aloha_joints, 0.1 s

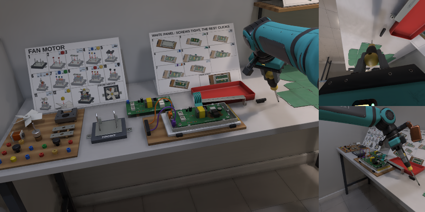R joints -2 -5 103 -27 61 56, 689 -71 152, 37 -39 -84, 71 70 -1, 31. Camera -210 266 566, 86 9 -50, 5 -100 -8
[-0.029, -0.088, 1.803, -0.472, 1.069, 0.971, 0.28]

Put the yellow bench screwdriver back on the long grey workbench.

[-0.060, -0.104, 1.863, -0.503, 1.043, 1.050, 0.00]
